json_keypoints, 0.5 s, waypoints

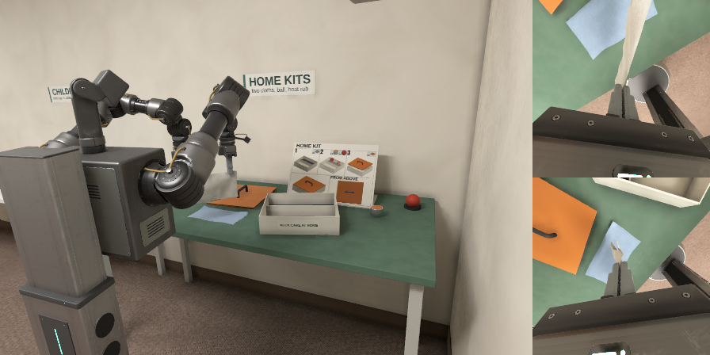R 596 -130 218, -1 0 -100, -77 -63 1, 2. L 478 16 217, -1 -1 -100, -77 -64 1, 2. Base. Camera -628 -788 594, 89 36 -29, 36 -93 -5
{"right": {"points": [596.9, -129.5, 337.6, 604.4, -122.9, 217.5, 587.5, -136.8, 217.7]}, "left": {"points": [479.0, 16.6, 337.2, 470.0, 8.7, 217.4, 486.8, 22.5, 217.1]}, "base": [0.0, 0.0, 0.000]}

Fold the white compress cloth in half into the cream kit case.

{"right": {"points": [596.1, -131.7, 338.0, 602.9, -125.6, 218.0, 587.4, -138.3, 218.1]}, "left": {"points": [479.3, 15.5, 337.0, 470.9, 8.3, 217.1, 486.4, 20.9, 216.9]}, "base": [0.0, 0.0, -0.293]}
